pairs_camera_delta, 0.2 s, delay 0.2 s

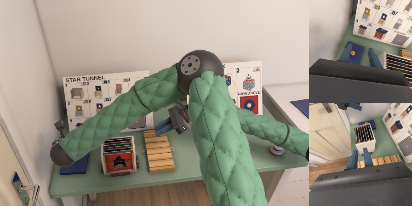R 13 111 1023, -84 49 24, -14 -61 78, 18. L -326 151 1026, -18 -5 98, 98 -12 17, 48. Base. Camera 1719, 0 -79 -61

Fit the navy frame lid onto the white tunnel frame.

R: position x=+10 y=-3 z=+1 rotation rx=-0.1 ry=-0.1 rz=-0.2 | L: position x=-21 y=+34 z=+54 rotation rx=+0.2 ry=-7.4 rz=-5.6 | base forward=+0 left=+0 turn_left=+0.0
